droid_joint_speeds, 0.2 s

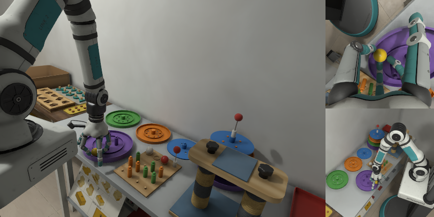R joints -4 34 135 8 15 18, 390 34 43, -6 3 -100, 93 -37 -7, 39, tips 0 -28 146, 94 -31 143, 16 23 146, -16 22 146, -90 -29 145. Torso joints 746. Base. Camera -172 -459 583, 86 31 -40, 37 -92 9

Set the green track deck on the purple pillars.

[0.00, 0.00, 0.00, 0.00, 0.00, 0.00, 0.72, 0.000, 0.000, 0.000, 0.051, -0.013, -0.034, 0.005, 0.002, 0.000, -0.007, 0.007, 0.000, -0.075, -0.026, -0.050, 0.000, 0.000, 0.000, 0.00]
